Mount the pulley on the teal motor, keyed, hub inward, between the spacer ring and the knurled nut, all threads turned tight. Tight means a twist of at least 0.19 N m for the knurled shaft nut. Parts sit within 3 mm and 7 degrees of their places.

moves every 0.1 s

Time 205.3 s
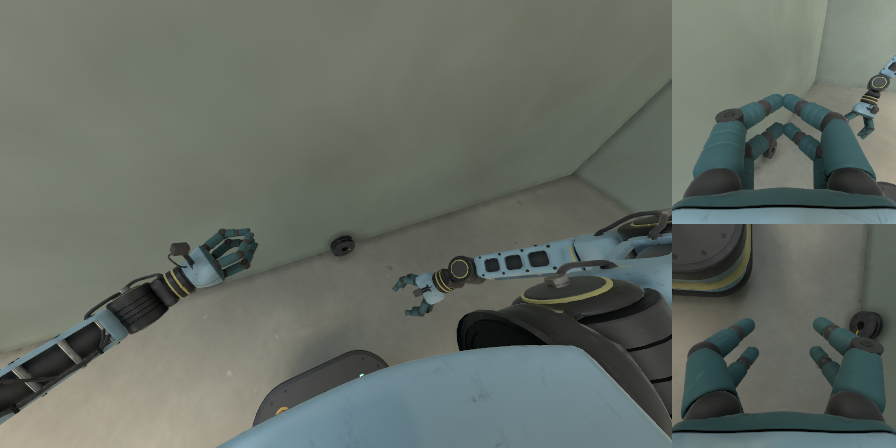C552 R558676316451587501464479591060t518462631i519538631m481539631r481462631e616562291 L453606322571505571571500429000t519505630i519492630m481493631r481506630e384576218 E478552

R486500515501522505500
R477493510499521508500
R470487505497520511500
R465482501496519513500
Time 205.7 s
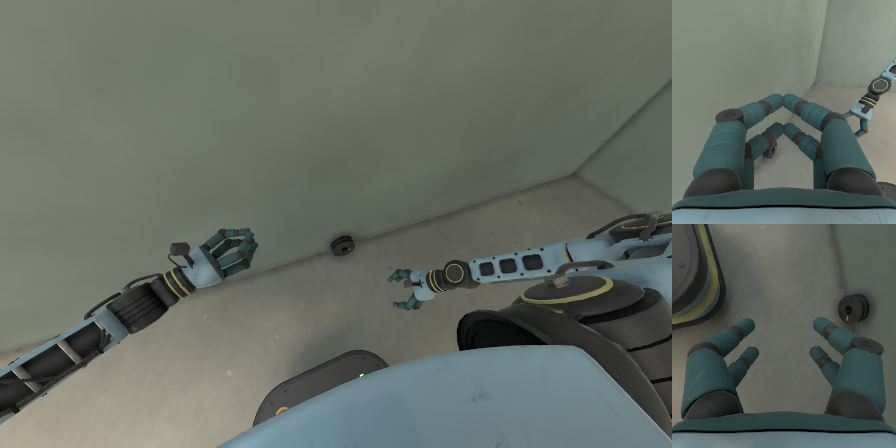C552 R551674320446583514490478597060t518462631i519538631m481539631r481462631e616564292 L453606322571505571571500429000t519505630i519492630m481493631r481506630e384576218 E478552

R463480499495518514500
R461480498495518514500
R460479498495518514500
R460479498495518514500e498511498
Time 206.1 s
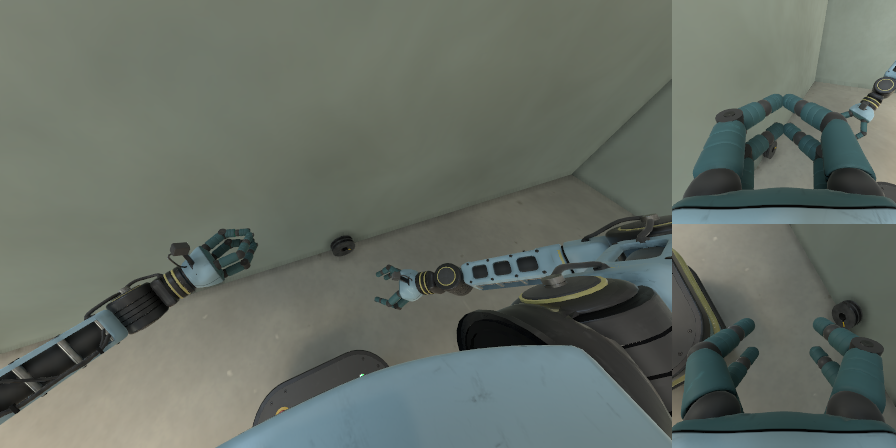C552 R538667320437575522516485598060t518462631i519538631m481539631r481462631e615565292 L453606322571505571571500429000t519505630i519492630m481493631r481506630e384576218 E478552

R460479498495518514500
R460480498495518514500
R460479498495518515500
R460479498495518515500
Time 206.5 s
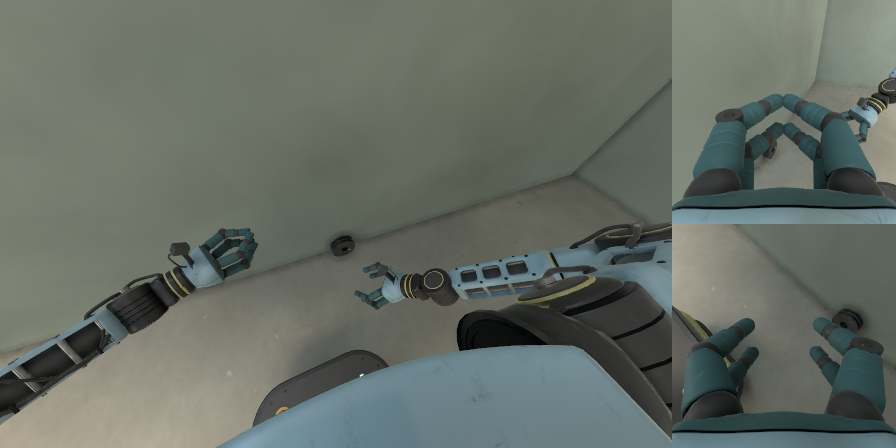C552 R524660320431566532539496592060t518462631i519538631m481539631r481462631e614570291 L453606322571505571571500429000t519505630i519492630m481493631r481506630e384576218 E478552

R462479499495517515500
R467480504497518514500
R475482511500518513500
R488484522504519512500 L500499500
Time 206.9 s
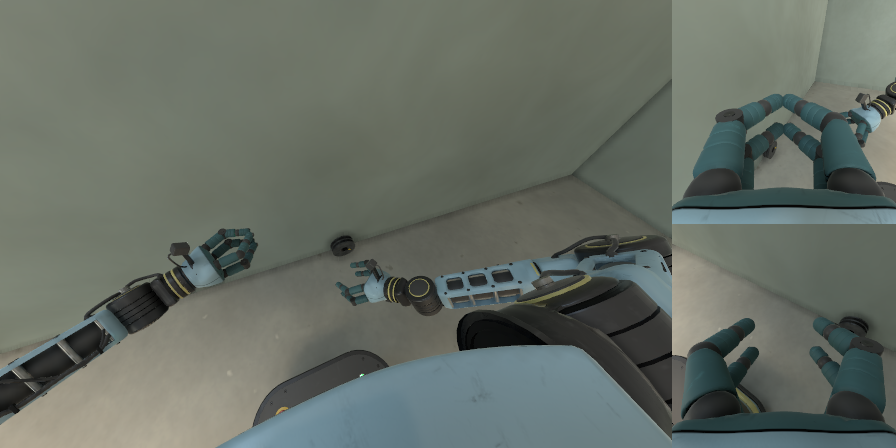C552 R512653321429555544557508582060t518462631i519538631m481539631r481462631e612577291 L453606322571505571571500429000t519505630i519492630m481493631r481506630e384576218 E478552

R501486533508518511500
R515489543512518509500
R523491549514517507500
R528492552515517506500
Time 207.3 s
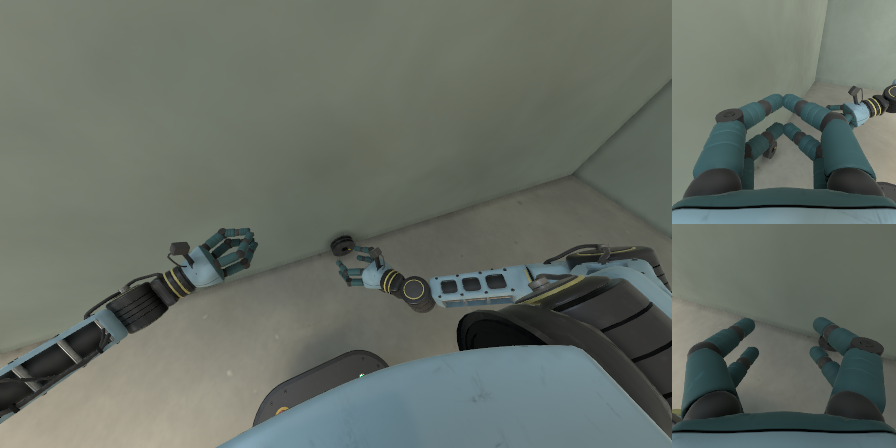C552 R515648335435541564573508568060t518462631i519538631m481539631r481462631e611581289 L453606322571505571571500429000t519505630i519492630m481493631r481506630e384576218 E478552

R530493553516517505500
R530493553516518505500
R530493553516518505500e490514503 L500500499
R530493553515517505500
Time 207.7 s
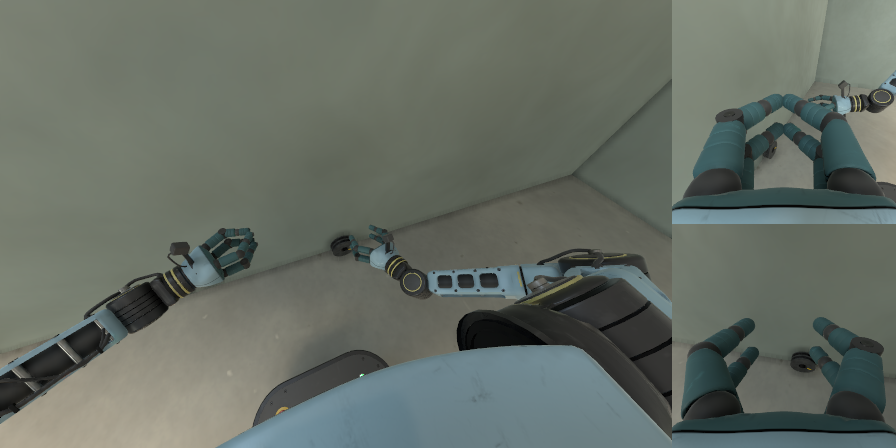C552 R525646355448523582585502553060t518462631i519538631m481539631r481462631e609584289 L453606322571505571571500429000t519505630i519492630m481493631r481506630e384576218 E478552

R528493551515516505500
R523495542512514504500
R517496531509511503500
R510498517505506501500
